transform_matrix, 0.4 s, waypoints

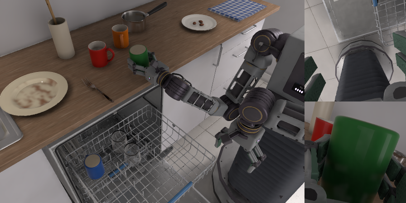R 470 -597 423, 1 -100 7, -100 0 10, 76. L 504 -58 342, 0 0 -100, 0 -100 0, 112. Camera 997 87 1021, -47 -53 -70, -75 67 0
right matrix: 0.095 -0.995 0.011 0.470 0.075 -0.004 -0.997 -0.597 0.993 0.095 0.075 0.423; gripper: 0.076
left matrix: 1.000 0.000 -0.002 0.504 0.000 -1.000 0.002 -0.058 -0.002 -0.002 -1.000 0.342; gripper: 0.112

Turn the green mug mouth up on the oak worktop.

right matrix: 0.632 -0.775 0.013 0.470 0.042 0.017 -0.999 -0.597 0.774 0.632 0.043 0.442; gripper: 0.066
left matrix: 1.000 0.000 -0.001 0.504 0.000 -1.000 0.001 -0.058 -0.001 -0.001 -1.000 0.342
